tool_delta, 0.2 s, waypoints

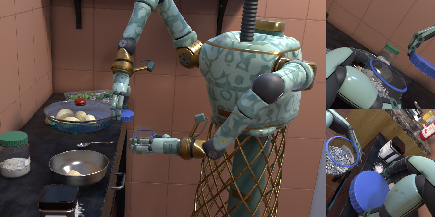R -101 377 1073, 0 100 -1, -18 -1 -98, 56, tips 13 6 105, 17 75 105, 3 73 105. L -25 429 1017, -57 17 80, 81 0 58, 61, tips 13 -9 104, 17 -84 106, 3 -82 105. Camera 559, 2 31 95, 100 -6 0

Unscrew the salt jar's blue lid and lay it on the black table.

R481488526502499539486t502533493i499475498m501491498 L500500501500500500486t502464491i499517502m500515499
